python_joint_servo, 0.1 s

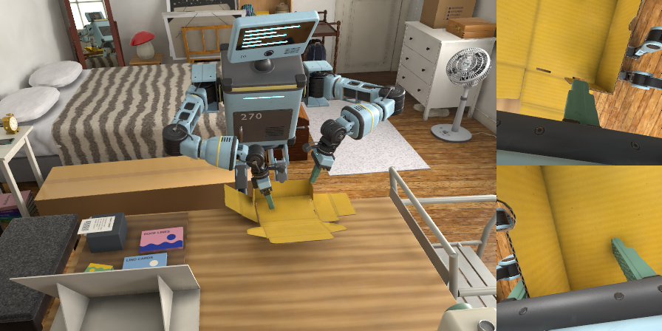R joints 104 24 -97 105 77 -67 -10, 444 -9 815, 2 25 -97, 100 4 4, 85. L joints 120 50 -100 116 95 -66 -23, 457 158 910, 3 -31 -95, -100 -5 -2, 0. Torso joints 406. Base. Camera 1683 -152 1767, -84 4 -54, 7 100 -3
right.servo_j([1.824, 0.413, -1.691, 1.824, 1.339, -1.166, -0.173])
right.gripper.move(0.085)
left.servo_j([2.097, 0.869, -1.741, 2.019, 1.661, -1.148, -0.406])
left.gripper.move(0.000)
torso.move(0.406)
base.move(0.000, 0.000, 0.000)

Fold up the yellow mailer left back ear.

right.servo_j([1.806, 0.405, -1.696, 1.790, 1.372, -1.165, -0.205])
left.servo_j([2.031, 0.946, -1.696, 1.859, 1.762, -1.081, -0.672])
